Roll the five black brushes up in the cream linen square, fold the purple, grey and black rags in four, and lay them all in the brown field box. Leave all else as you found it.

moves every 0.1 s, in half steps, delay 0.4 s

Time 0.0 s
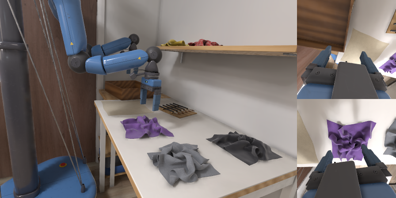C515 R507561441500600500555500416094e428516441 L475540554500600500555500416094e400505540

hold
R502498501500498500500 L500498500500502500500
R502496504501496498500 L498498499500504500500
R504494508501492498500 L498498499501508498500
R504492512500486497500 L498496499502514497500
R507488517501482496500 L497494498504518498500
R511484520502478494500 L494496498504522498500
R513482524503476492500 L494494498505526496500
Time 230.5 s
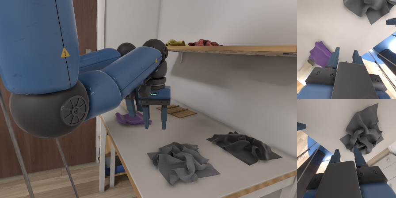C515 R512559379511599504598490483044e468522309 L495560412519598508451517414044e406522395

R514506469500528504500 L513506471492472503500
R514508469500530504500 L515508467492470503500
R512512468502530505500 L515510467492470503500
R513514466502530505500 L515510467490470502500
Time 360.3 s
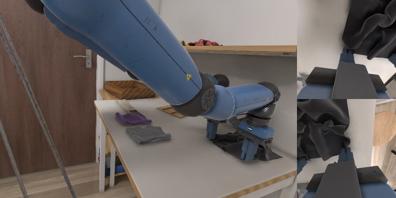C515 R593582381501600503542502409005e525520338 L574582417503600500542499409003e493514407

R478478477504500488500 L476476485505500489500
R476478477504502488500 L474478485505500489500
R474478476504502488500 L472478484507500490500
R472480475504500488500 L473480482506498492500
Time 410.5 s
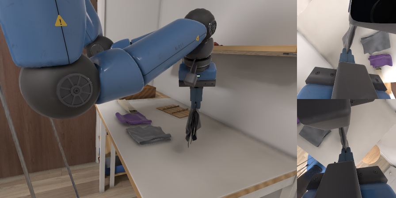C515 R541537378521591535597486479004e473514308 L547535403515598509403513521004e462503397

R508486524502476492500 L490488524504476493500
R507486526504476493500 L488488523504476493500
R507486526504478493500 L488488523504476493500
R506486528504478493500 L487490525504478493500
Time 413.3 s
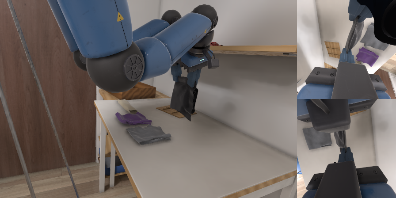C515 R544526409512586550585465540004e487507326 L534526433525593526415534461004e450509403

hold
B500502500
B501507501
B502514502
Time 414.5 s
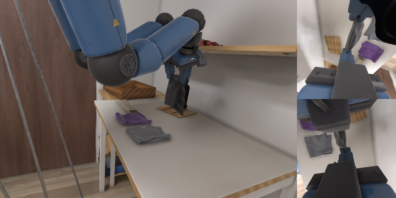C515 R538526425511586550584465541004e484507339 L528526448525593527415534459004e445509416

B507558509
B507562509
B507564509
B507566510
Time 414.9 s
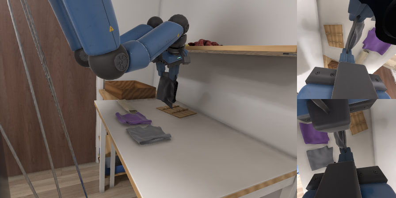C515 R530526447510586550584465542004e477507359 L519526470524593527416534458004e437509436

B507567510
B507568510
B507567510
B507567510
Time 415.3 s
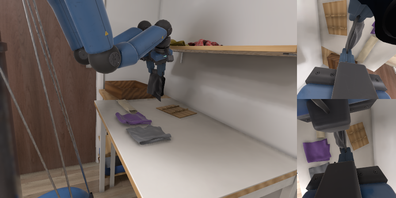C515 R519526473509586550583465545004e468507387 L508527496523593528417534456004e425509462

B507566509
B507564509
B507561509
B507559509
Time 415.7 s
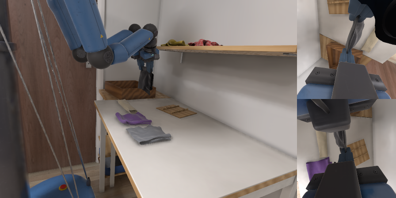C515 R503526509507586550581465547004e456507416 L491527531523593528419534453004e411509490

B507555508
B506551507
B505547507
B504543507
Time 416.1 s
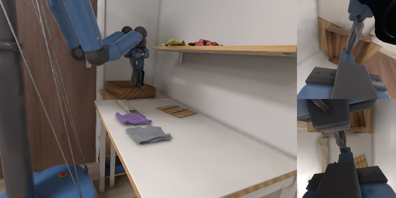C515 R489526538506586551579465550004e445507444 L476527560522593529420534450004e398509517

B504538506
B504532504
B503526503
B502520503
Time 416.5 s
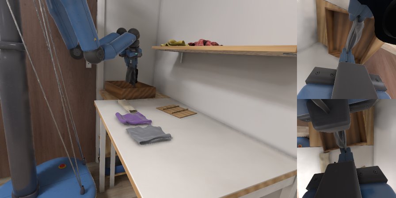C515 R477526560505586551578465552004e435507467 L464527582521593530421534449004e386509538

B502514503
B501508501
hold
hold
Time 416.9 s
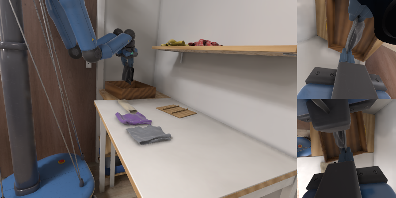C515 R470526573504586551578465552004e428507481 L457527594521593530422534448004e378509552

hold
hold
hold
hold
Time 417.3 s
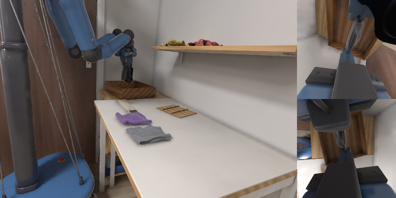C515 R468526577504586551578465553004e426507485 L454527598521593530422534447004e376509555

hold
hold
hold
hold
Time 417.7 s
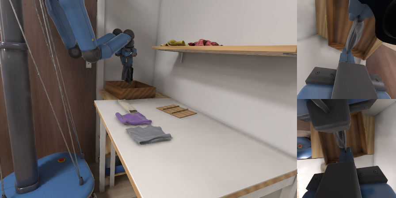C515 R468526576504586551578465553004e426507485 L455526598521593530422534447004e376509555

R504500508 L504500508
R507502520501502498500 L509502522501502498500
R514502532502502497500 L517502535501502496500
R519504541502502494500 L521504545502502494500
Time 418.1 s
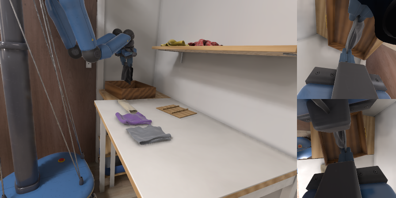C515 R468526576504586551578465553004e426507485 L455526598521593530422534447004e376509555

R523504549502504494500 L525506551505504494500
R525506551504504495500 L528506553505504494500
R527506545504504495500 L530506547502504494500
R526508539 L529508541502504494500
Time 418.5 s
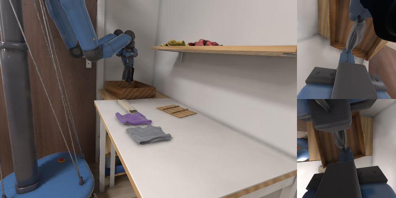C515 R471526582506585552578463551004e427506487 L457527603523593530422536449004e378508557

R525508533502502497500 L528510536504502495500
R525512526504500495500 L527512527
R527516525 L527514525502500497500
R529518524502500497500 L528518526504500495500
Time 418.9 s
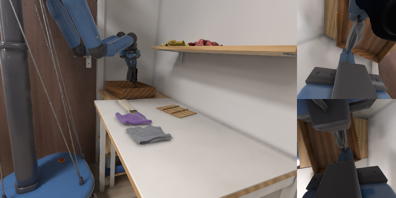C515 R476528592510584553578460549004e430502494 L464529614528591531422540452004e381506562

R528520523501500496500 L528522523
R526522522501500496500 L526524522502500497500
R523526519502500497500 L523524522
R521526518 L519526519
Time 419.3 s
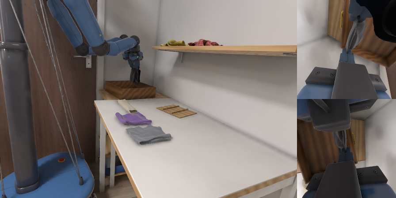C515 R482531599512583554577458548004e434498499 L470532621530590533423543453004e385503565

R517526515501500498500 L515524513501500498500
R512522511 L512524511
R506526509 L507526510
R504526508 L504526508500498497500
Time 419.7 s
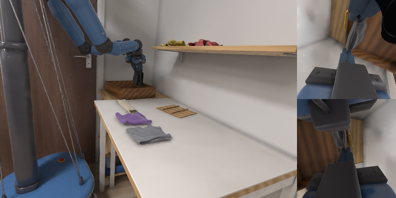C515 R487536603514582555576455548004e437495503 L475537625531589534423545454004e388501567

R502528507 L504526505
R502526504 L502528504500500500500
R502522504 L501524506
R499518504 L499518504
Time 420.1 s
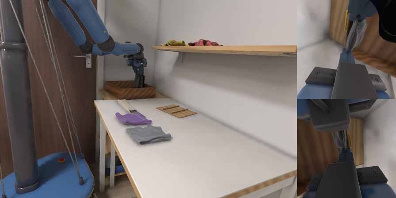C515 R490542606515582555576455547004e439492506 L478543628532588534424545454004e390499569

R494514501 L496512502
R491510498 L490508500
R485506497499500502500 L484506495499500502500
R480504493 L480504493
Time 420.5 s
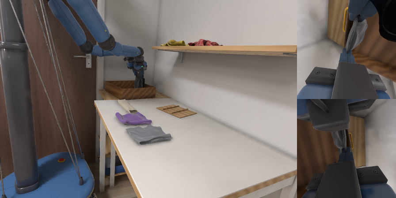C515 R491548607515582555576455547004e440490508 L479549629532588534424546454004e390499569

R477504491498500503500 L477506491498500503500
R477504488 L476506489496500505500
R478506489498500503500 L477504491
R477508491498500503500 L477506491499500504500
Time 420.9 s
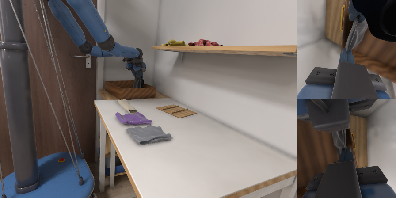C515 R489551607514582555576455547004e439490508 L476551629532589534424545454004e389500569

R479508492498500506500 L477510491498500506500
R479508492 L482510491
R482508491498500503500 L480512490498500503500
R480512490498500503500 L480510490498500503500
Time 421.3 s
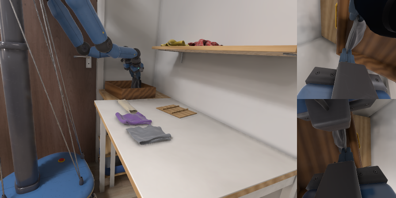C515 R484552605512584553577458548004e436493505 L471553627529590532422542453004e385502567

R480512490498500503500 L482510491498500503500
R480514490496500505500 L482514491496498505500
R482514491496500505500 L480516490496498505500
R482514491498500503500 L480516490498500503500
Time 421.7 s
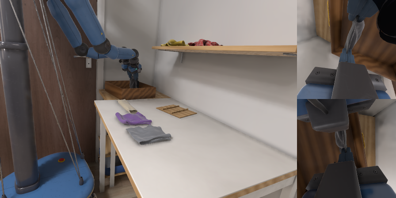C515 R480554603510585552578461548004e434495503 L467555625527591531421539453004e383504566

R482516491498500503500 L482516491498500503500
R482518491498498503500 L482516491498500503500
R482518491499498504500 L482518491498500506500
R482520491498500506500 L482520491
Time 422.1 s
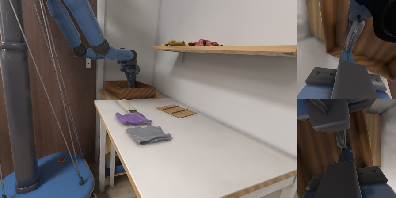C515 R475557601507586550580465549004e433497502 L462558623523593529420535451004e381505565

R482522491 L483522493498500503500
R482522491498500503500 L483524493498500503500
R482522491496500505500 L482522491496500505500
R483520493 L482522491
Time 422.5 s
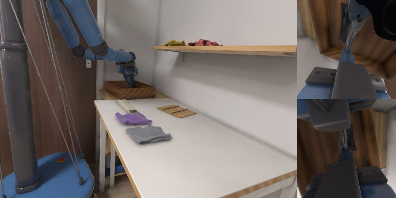C515 R471561599504587549580468550004e431498501 L458562621520594527419532451004e378506564

R486520492498500503500 L485520494498500503500
R486522492498500503500 L486520492498500503500
R485520494498500503500 L486522492496500505500
R485520494496500505500 L485522494
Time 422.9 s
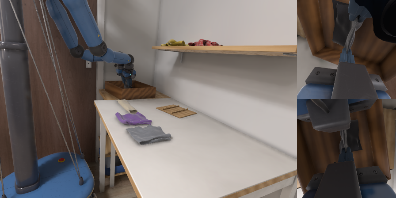C515 R467566597501588547581472551004e430499500 L454567619518595525418529450004e376507563

R486520495 L486518495498498503500
R486516495499500504500 L485518494498498503500
R488514493 L486514495499500504500
R488512493499500502500 L488512493
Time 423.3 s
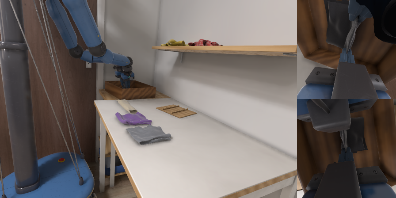C515 R464571596499589546582474551004e429500500 L451572618515596524417525450004e375508562

R486510492 L488510493499500502500
R486508492499500502500 L485508494
R485508494 L485508494499500502500
R486506495499500502500 L488506493
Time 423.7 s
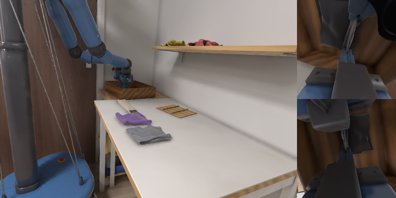C515 R461575595497589545583477551004e429500500 L448576617513597523417523449004e374508561

R491504496 L491504496
R495502496 L494502498
R497502498 L497502498
hold
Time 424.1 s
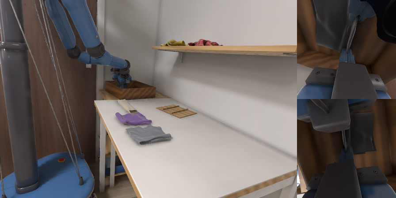C515 R458577593496590544583478551004e427501498 L446578615512597522417522449004e372509560

hold
hold
R497500500499498502500 L496500502499500502500
R493498500496500505500 L492498501496500505500
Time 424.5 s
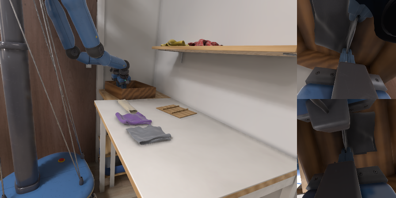C515 R457578593496590544583479551004e427501498 L444579615512597522417522449004e370510560

R489498502495500506500 L489498502495500506500
R486498502495500506500 L487498501495500506500
R487498501496500505500 L487498501496500505500
R490498500496500505514 L490498500498500503514
R493498500 L493498500
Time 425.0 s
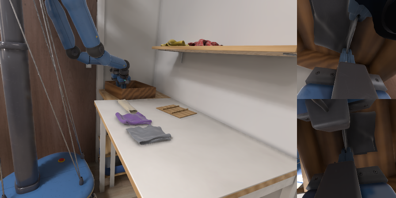C515 R456578593494590542584481551004e427501498 L443578615510597520416519449004e371510560

R496498499 L497498500500500503500
R498498499 L497498500
R500496500 L498496499
R500496500 L498496499
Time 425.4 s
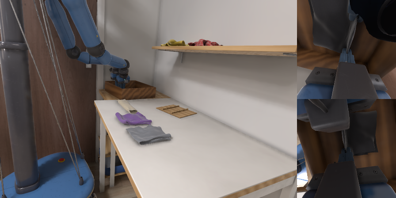C515 R453577593491591540584486552004e427500500 L441578615507598518415515449004e371510561

R498496499502500501512 L498496499498500499512
R498494499 L498494499
R498494499501500498500 L498494499
R498494499 L498494499503500500500
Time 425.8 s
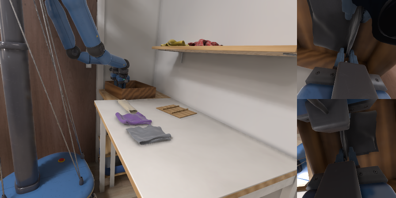C515 R453577593491591540584486552018e427500500 L440578615506598518415514449018e371510560

R497492498 L497492498
R497490498501500498500 L497492498501500498500
R494492498 L497492498
R494492495501500498500 L494492495501500498500
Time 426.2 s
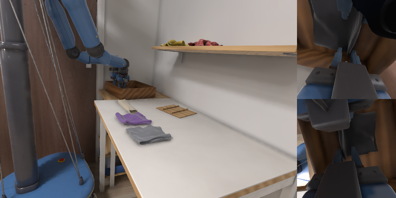C515 R453576593491591540584486552030e426501499 L440577615506598518415515449030e370510560

R492490494 L492490494
R489490492 L489490492
R487490491501500498500 L487490491501500498500
R488490489 L488488489
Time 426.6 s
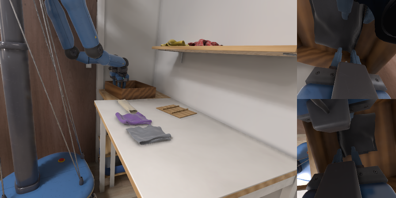C515 R452574592492591541584484552030e425502497 L439575614507598519415516449030e369510559

R488486489501500498510 L488486489501500498510
R490482490501500498500 L491482488
R493476490502500497500 L494476488502500497500
R498470486 L498470486
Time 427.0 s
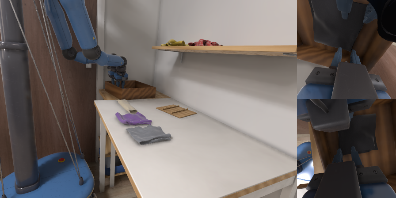C515 R450572591492591542584483552030e423504494 L437573613508598520416517449030e366511557

R499466484502500497500 L499466484500500497500
R500466483 L502464484501500496500
R501466481501500498510 L501466481501500498510
R507466478 L503468480
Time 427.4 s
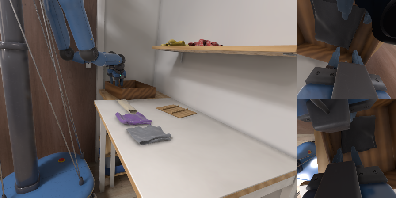C515 R447568588494590543584481552033e421506490 L435568610510597521416519449040e362512555

R510468470 L505468479
R514468463 L506468475
R518468459 L507468473
R518470459 L507470473
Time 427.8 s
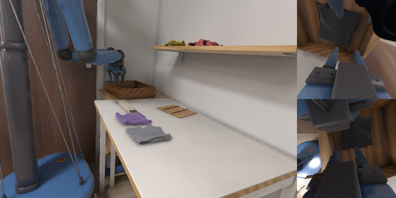C515 R448560584496590544583479551050e419509485 L435561606512597522416521450050e360513553

R516474462 L507472478
R513480469 L506480482
R510488480 L504488488
R504494491 L502494494
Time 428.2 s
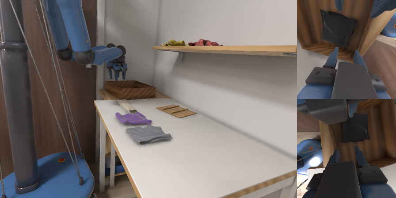C515 R451553576496590544583479551050e418510479 L437554601512597522416521450050e360513552

hold
hold
B500499500
B498497499
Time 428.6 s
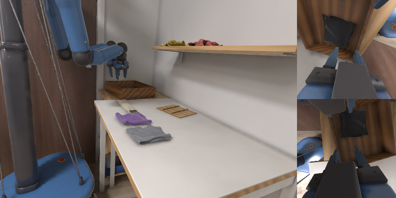C515 R454549570496590544583479551050e418511476 L438550597511597522416521450050e361513551

B494493498
B490487497
B486481495
B483477493
B479473492
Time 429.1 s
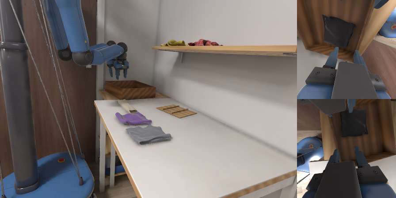C515 R454549569496590544583479551050e418512475 L438550596511597521416521450050e361513551

B476469492
B473465491
B472463490
B470460489
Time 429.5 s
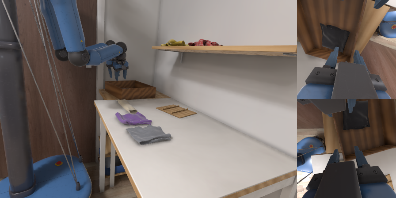C515 R455549559497590544584479550050e417512465 L439550586512597521415521451050e362513541

B468458489
B467457488
B467457488
B467457488
